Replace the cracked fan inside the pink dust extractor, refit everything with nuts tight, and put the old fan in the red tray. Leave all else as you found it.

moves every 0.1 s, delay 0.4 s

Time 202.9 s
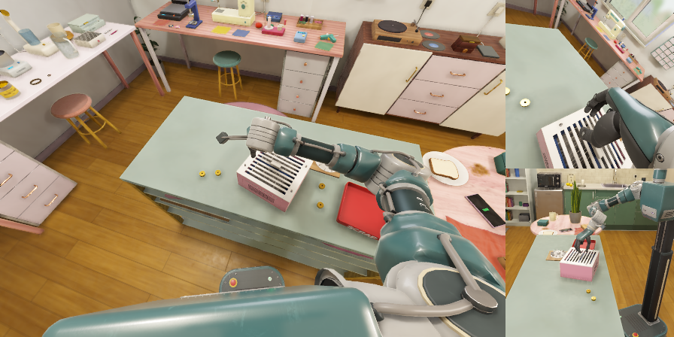C558 R503629354499600500500500600028t515525624i524568625m506568625r490540566l479539560e582590303 E495558

R510504498499517500500
R504504498499512500500
R501503498500507499500
R500502499500503499500
R499501499
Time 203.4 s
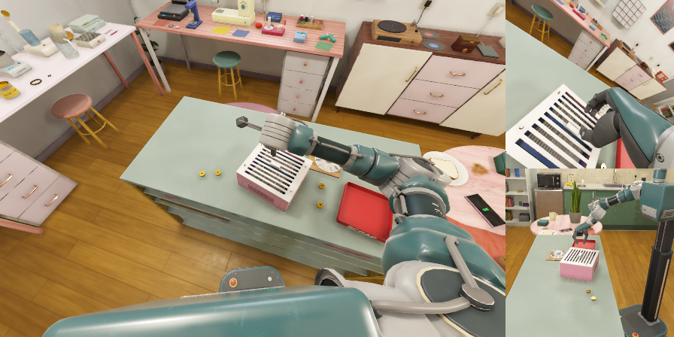C558 R522626352500600500549500587028t515525624i524568625m506569625r490540566l479539560e586590300 E495558

hold
hold
R499501499
R499508499e501507500
R499517499e501516500
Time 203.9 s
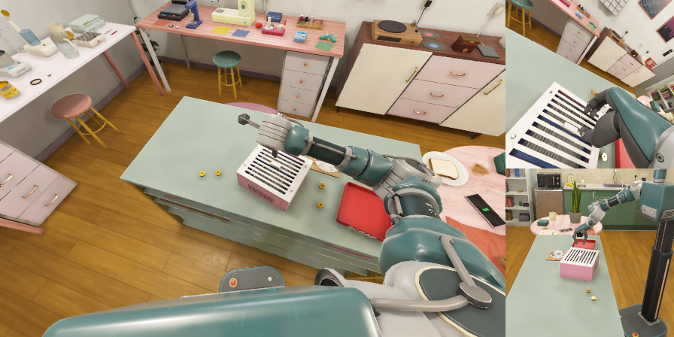C558 R523627351500600500556500583028t515525624i524568625m506569625r490540566l479539560e585591300 E495558

R499523499e501522499
R499523499e501522499
R499522498e501522499
R499519499e501521500
R499514499e501518501
hold
